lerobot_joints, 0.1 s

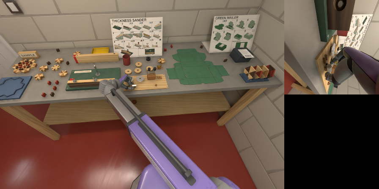R joints -57 82 188 -63 -76 28, 579 465 30, 34 -72 -61, 91 41 2, 12, tips 15 25 122, 15 71 123, 7 35 84, -9 32 78, -18 32 69. Torso joints 597. Base. Camera 26 198 729, 57 20 -80, 33 -94 0
{"j1.pos": -56.7, "j2.pos": 81.9, "j3.pos": 188.2, "j4.pos": -62.7, "j5.pos": -76.0, "j6.pos": 28.0, "grip.pos": 13, "thumb_x.pos": 14.6, "thumb_y.pos": 25.3, "thumb_z.pos": 122.0, "index_x.pos": 15.5, "index_y.pos": 70.5, "index_z.pos": 123.1, "middle_x.pos": 6.8, "middle_y.pos": 35.0, "middle_z.pos": 83.6, "ring_x.pos": -8.9, "ring_y.pos": 31.6, "ring_z.pos": 78.1, "little_x.pos": -18.0, "little_y.pos": 32.0, "little_z.pos": 69.4, "t1.pos": 597.2, "forward.pos": 0.0, "left.pos": 0.0, "turn_left.pos": 0.0}

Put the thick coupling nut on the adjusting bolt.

{"j1.pos": -56.4, "j2.pos": 82.5, "j3.pos": 188.0, "j4.pos": -60.4, "j5.pos": -75.4, "j6.pos": 27.8, "grip.pos": 14, "thumb_x.pos": 14.7, "thumb_y.pos": 25.1, "thumb_z.pos": 122.0, "index_x.pos": 15.4, "index_y.pos": 70.9, "index_z.pos": 123.2, "middle_x.pos": 5.8, "middle_y.pos": 36.6, "middle_z.pos": 86.5, "ring_x.pos": -9.0, "ring_y.pos": 31.5, "ring_z.pos": 77.6, "little_x.pos": -17.8, "little_y.pos": 32.2, "little_z.pos": 70.3, "t1.pos": 597.1, "forward.pos": 0.0, "left.pos": 0.0, "turn_left.pos": 0.0}
